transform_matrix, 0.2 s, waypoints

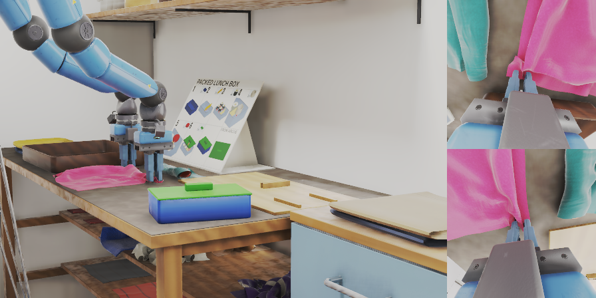R 496 -56 18, 0 0 -100, 100 -10 0, 14. L 532 174 18, 0 0 -100, -99 10 0, 14. Base. Camera -421 -1776 344, 55 83 -13, 83 -55 -1
right matrix: 0.100 0.995 0.000 0.496 0.995 -0.100 0.002 -0.056 0.002 -0.001 -1.000 0.018; gripper: 0.014
left matrix: -0.100 -0.995 -0.002 0.532 -0.995 0.100 0.004 0.174 -0.004 0.002 -1.000 0.018; gripper: 0.014
base: 0.000 0.000 0.000

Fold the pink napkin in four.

right matrix: 0.099 0.995 0.003 0.496 0.995 -0.099 0.000 -0.055 0.000 0.003 -1.000 0.018
left matrix: -0.100 -0.995 0.013 0.532 -0.995 0.100 0.002 0.174 -0.003 -0.013 -1.000 0.018
